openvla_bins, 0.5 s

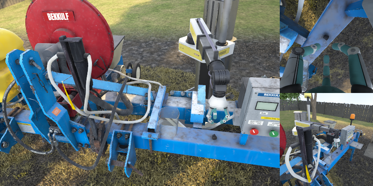R 406 143 1108, 8 89 45, -9 46 -88, 37, tips 0 -26 147, 23 13 146, -23 13 147. Camera 925, -9 -81 -58

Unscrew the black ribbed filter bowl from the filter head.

125 96 105 128 128 128 67 128 128 128 128 128 128 128 128 128
